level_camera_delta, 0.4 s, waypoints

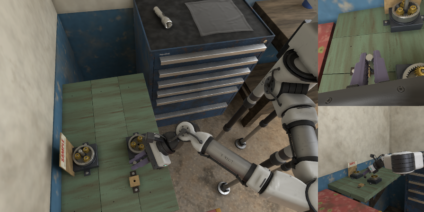R -44 686 190, -76 58 -31, -38 -1 93, 11. Camera 786, 5 85 53, 100 -6 0

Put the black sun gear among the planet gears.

R504485582500500500489
